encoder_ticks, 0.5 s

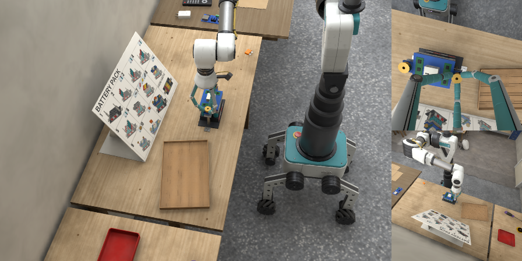R joints 112 -10 -102 89 107 -76 26, 483 249 899, 0 0 -100, 35 94 0, 19, tips 0 -16 199, 14 8 199, -13 9 199. Torso joints 280. Base. Camera 269 1323 2176, 15 -60 -79, -98 -17 -6
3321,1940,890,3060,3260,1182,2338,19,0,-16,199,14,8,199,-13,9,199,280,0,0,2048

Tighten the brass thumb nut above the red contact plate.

3348,1934,870,3062,3288,1204,2612,4,0,2,193,-11,2,190,1,-16,189,278,0,0,2048
